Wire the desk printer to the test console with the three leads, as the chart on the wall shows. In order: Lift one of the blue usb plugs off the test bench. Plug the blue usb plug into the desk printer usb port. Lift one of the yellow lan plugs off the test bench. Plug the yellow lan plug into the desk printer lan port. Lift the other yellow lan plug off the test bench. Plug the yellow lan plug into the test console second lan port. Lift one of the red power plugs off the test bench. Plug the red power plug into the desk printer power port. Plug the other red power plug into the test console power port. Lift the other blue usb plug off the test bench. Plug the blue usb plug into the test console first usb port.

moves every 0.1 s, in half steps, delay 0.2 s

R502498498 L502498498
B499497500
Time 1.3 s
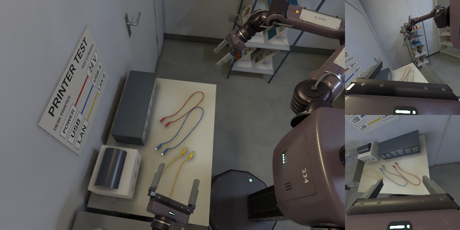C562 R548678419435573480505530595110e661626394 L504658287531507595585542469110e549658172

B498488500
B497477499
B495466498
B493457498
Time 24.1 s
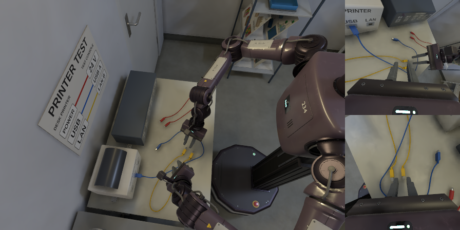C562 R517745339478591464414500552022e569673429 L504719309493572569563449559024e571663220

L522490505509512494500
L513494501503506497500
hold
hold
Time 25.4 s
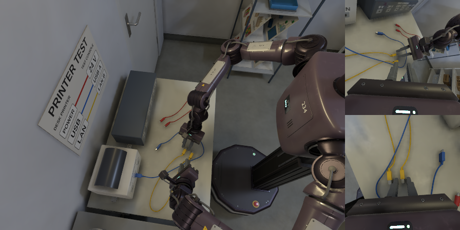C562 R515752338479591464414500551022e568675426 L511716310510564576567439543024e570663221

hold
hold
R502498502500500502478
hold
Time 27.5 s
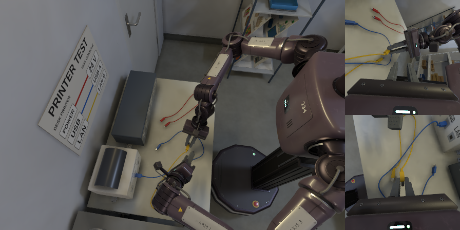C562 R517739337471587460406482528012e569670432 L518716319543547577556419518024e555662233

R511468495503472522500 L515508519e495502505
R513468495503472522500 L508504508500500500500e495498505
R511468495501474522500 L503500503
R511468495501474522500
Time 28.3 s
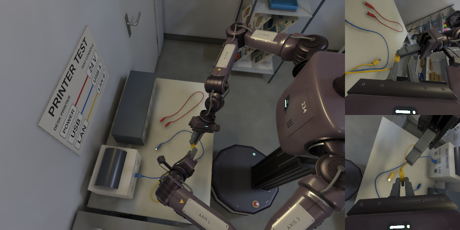C562 R521725335463577449414450488012e573664441 L521719324545545577555418516024e554662235

R506486499500488510500
R504494501
R502498502
hold
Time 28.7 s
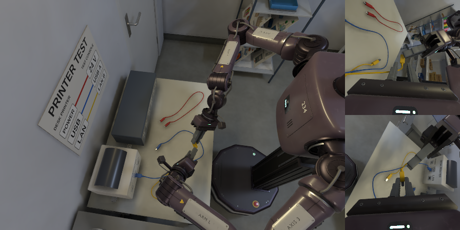C562 R523721334462574445422443477012e575662443 L521719324545545577555418516024e554662235

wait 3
L506500507
L509504512
L513508520
L515512523
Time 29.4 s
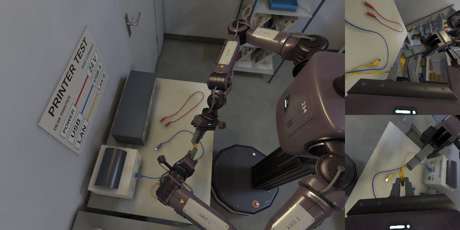C562 R523722334462574445421443477012e575662443 L521719325545545577555418516024e554662235

L516512525
L515510521
L512508516
L508504508
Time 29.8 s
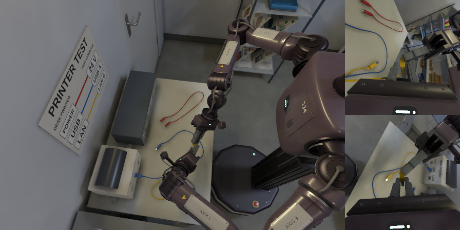C562 R523722334462574445421443477012e575662443 L524722330545545577555418516024e554665236

L505500505
hold
hold
L502498500500500500476
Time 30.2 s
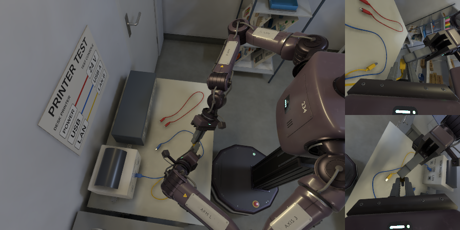C562 R523722334462574445421443477012e575662443 L525723331545545577555418516024e554666236

hold
hold
hold
hold
hold
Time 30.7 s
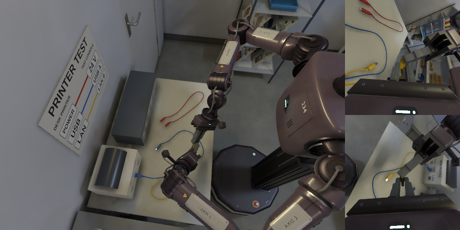C562 R523722334462574445421443477012e575662443 L525723331545545577555418516014e554666236

hold
hold
R502498502500500500514
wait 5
R505494503
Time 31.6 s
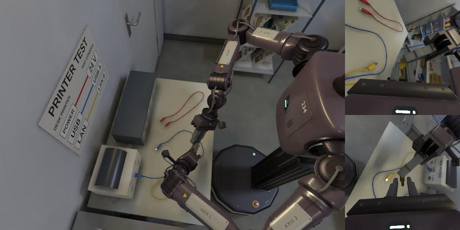C562 R523721334462574445421443477026e575662443 L525723331545545577555418516014e554666236

R508488508
R515474519
R523458532 L502498502498498500500
R525454537496504499497 L498500500497494503500
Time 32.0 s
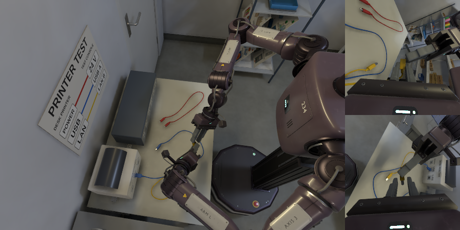C562 R524720335462574445421443477026e575661444 L525723331545545577555418516014e554666236

R520460536491512496497 L489504498494490508500
R513474530486518493500 L480510494488484511500
R503488522483522489500 L471512490483478514500
R496496517481526488500 L465514489481476517500
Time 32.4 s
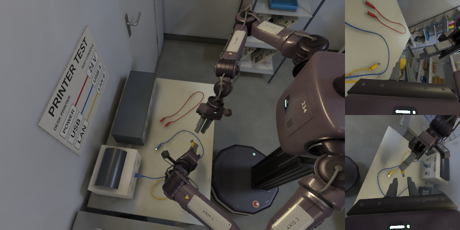C562 R528711343460572444419443485023e582657451 L523724331539550577557421522014e555666235

R494498518479528488500 L463514490481474517500
R496498517479526490500 L465514489481474517500
R498498519479526490500 L467510489481474517500
R496498519479528488500 L466510487481474517500
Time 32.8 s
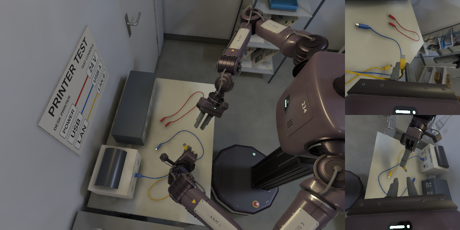C562 R527710347455568442414451510023e590658456 L515727328518564574559432544014e559665230

R494498520479528488500 L464512487483474516500
R494498518479526488500 L464512486482476518500
R496496517479526490500 L466512485481476517500
R496496519481528490500 L466510485481474517500
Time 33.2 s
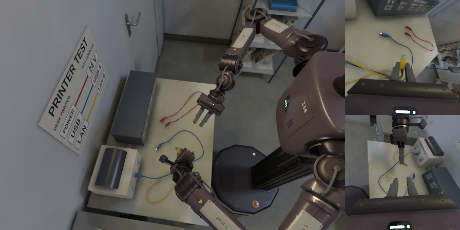C562 R525710351448563442414462535023e596660459 L506730326496575566556447564014e562664227

R498498519481526488500 L466510487481474517500
R496498519479526488500 L466510485481474517500
R496498519479528490500 L466510485481474517500
R496498519479528490500 L467510483481474517500
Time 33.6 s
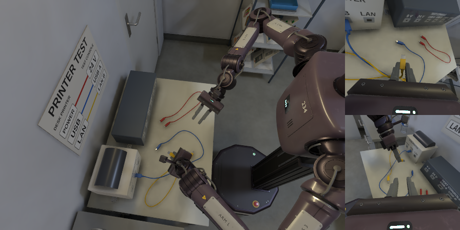C562 R524709355443559443420474554023e602661461 L499732323477581554549462578014e562665227

R496498519479526488500 L467508483481476517500
R496498519479526488500 L467508483481476517500
R494498520481526490500 L468508485481474517500
R494500520481528490500 L466508485483476516500
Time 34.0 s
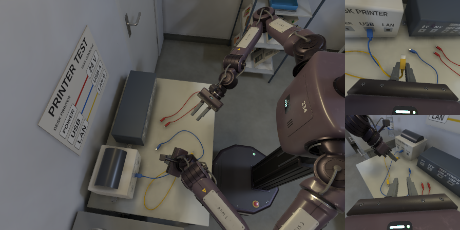C562 R523709360436555447434494575023e606661462 L490735319456583533534482592014e559666230

R496498519479528488500 L466510485483478516500
R498498519479526488500 L467520489487482513500
R496498519481526490500 L464530496492490508500
R496500519481528490500 L463532500497496503500
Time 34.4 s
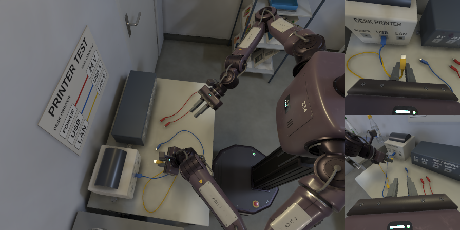C562 R521709364430553453451512586023e609662463 L482738316442580513518497598014e556669236

R496500519479528488500 L466524504
R496498519479526488500 L472514504
R498500519481526490500 L484504502
R498500519481526490500 L492498500
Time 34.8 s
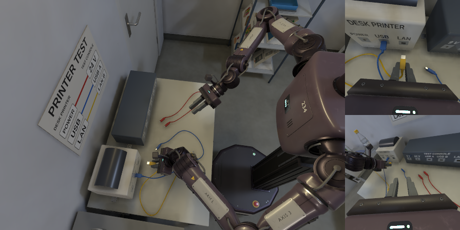C562 R520709369425553460472529591023e612662463 L474744316440580509515500599014e553672242

R497498521479528488500e496494501
R497498521479528488500
R496500519481526490500
R498502519481526490500
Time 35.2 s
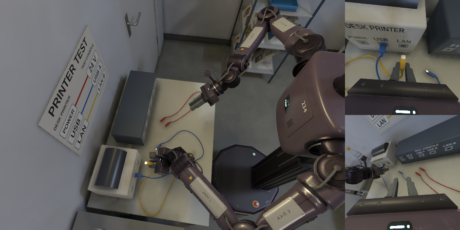C562 R519709374422554467494545589023e612661464 L472744316440579509515500599014e552672243

R498500519479528488500
R498500519481528488500
R498500519483524489500
R499498515484520491500
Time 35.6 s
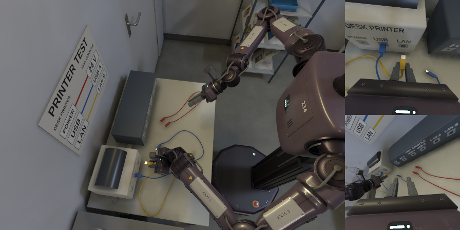C562 R518709378421556475516558580023e613661464 L472744316440579509515500599014e552672243

R500500510488514494500
R501500506495508497500
hold
hold
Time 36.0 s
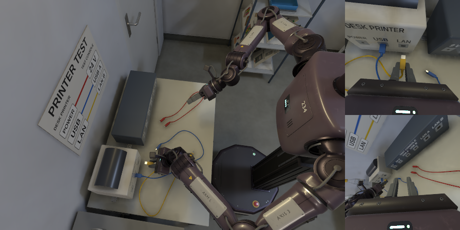C562 R517710381422559480530564570023e612661464 L472744316440579509515500599014e552672243

hold
hold
hold
R503500495 L502498498
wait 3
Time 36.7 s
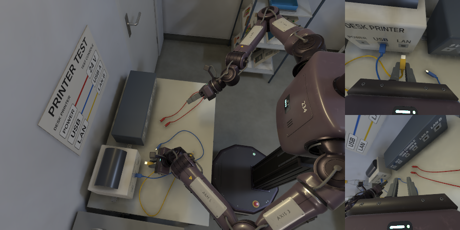C562 R517710381422559480531564570023e612661463 L472744316440579509515500599014e552672243

L498498498
L494498499500498498500
L486498501
L478498501501500496500
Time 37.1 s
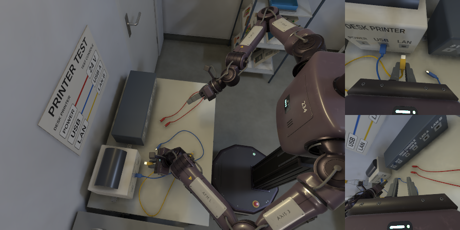C562 R517710381422559480531564570023e612661463 L472744316440579509515500599014e552672243

L476498501
L480496502500500498500
L484496502
L486498501
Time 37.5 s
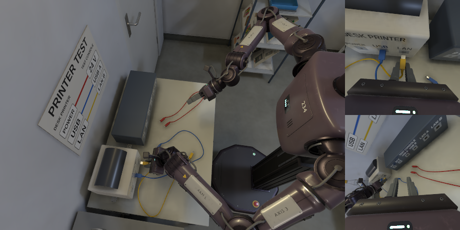C562 R517710381422559480531564570023e612661463 L466745316442581509515499599014e549672246

L490498500
L493498497
hold
hold
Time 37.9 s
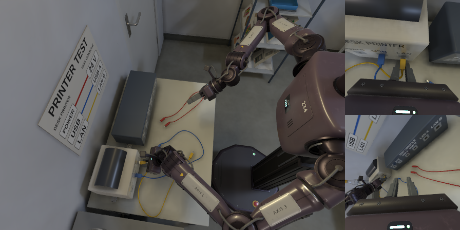C562 R517710381422559480531564570023e612661463 L464744317443581509515500599014e548671249

L491498498
L485498499
L482498500
L478498501
L476498501
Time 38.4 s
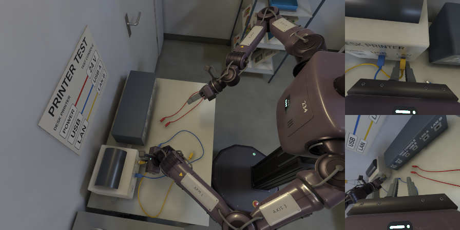C562 R517710381422559480531564570023e611662463 L463744317443581509515500599014e548671250

hold
L484498500
L493498497
L502498498
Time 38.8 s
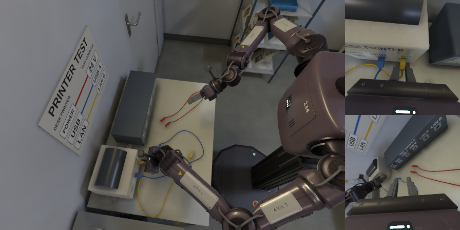C562 R518710381421559480530564570023e611662463 L462744317443582509515500599014e547671252

L505498497
hold
hold
L505498497500500500512
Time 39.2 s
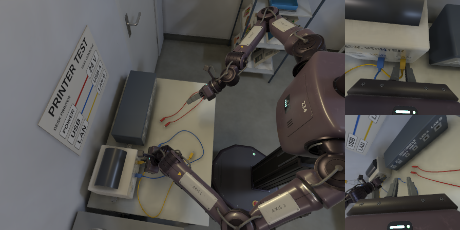C562 R517710381422559480531564570023e611662463 L462744317442581509515500599014e547671250

hold
hold
hold
hold
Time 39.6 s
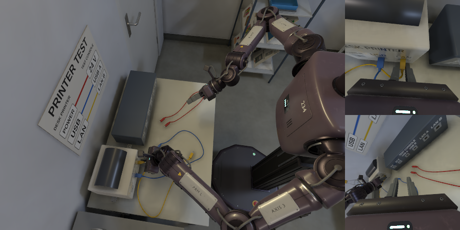C562 R517710381422559480531564570023e612661463 L462744317442581509515500599014e547671250

hold
L502498500
L506492501
L512482499
